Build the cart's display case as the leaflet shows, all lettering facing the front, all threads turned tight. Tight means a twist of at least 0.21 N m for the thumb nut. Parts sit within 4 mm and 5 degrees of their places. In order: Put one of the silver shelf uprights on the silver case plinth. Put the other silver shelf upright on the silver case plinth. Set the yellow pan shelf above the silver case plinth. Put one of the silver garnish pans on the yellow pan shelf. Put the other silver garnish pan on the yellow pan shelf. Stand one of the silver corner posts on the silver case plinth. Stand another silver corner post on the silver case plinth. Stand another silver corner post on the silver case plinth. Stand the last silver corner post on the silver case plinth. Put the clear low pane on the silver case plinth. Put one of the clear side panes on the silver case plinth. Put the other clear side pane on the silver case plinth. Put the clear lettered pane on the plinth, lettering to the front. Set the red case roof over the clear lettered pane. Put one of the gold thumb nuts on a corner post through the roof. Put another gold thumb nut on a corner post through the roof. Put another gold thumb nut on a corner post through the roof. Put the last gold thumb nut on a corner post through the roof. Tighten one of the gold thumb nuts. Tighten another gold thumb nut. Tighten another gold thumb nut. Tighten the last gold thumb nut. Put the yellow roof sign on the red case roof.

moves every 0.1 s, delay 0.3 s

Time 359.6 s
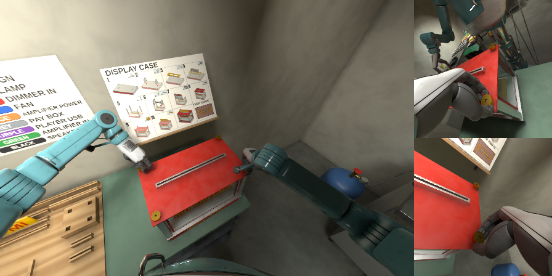C545 R540631334500600500511500599021t513526624i521564625m504559624e597597267 L433630333501600501413501549022t515475624i522437625m504439625e396577278 E500545

Rt504508499i500494498m500498500
Rt502504499i500497499m500499499 Lt500496499i500503499m500501499
R498499500500501500500t499500500i499500500m500500499 L499500500500501500500t500500499i501500500m500500499
R498500500500500500500t499499500i500501500m500501500 L498500500500500500500i500499500m500499499
R499500500500498500500t500499500i500501500m500501500 L499500500500498500500t500501500i500498500m500498500
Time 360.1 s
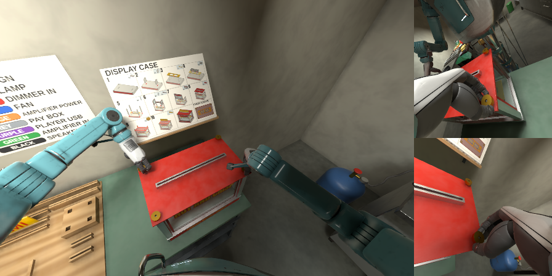C545 R540631334500600501521499598021t514525624i521564625m504559625e593600267 L433630333500600500417500556023t515476624i521437625m504439625e400576282 E500545

R499500500499485500500t501498500i500502500m500502500 L499500500500485500500t500502500i500498500m500498500
R499500500499465500500t501497500i500503500m500503500 L500500500500465500500t500504500i500497500m500497500e474504475
R499500500500451500500t501495500i500505500m501511500 L500500500500451500500i500493499m500492500
R500499499500447500500m501511500 L500500499500447500500t500501500m500492500
R500499500500447501500t501499500 L500500500500447500500t500499500i499496500
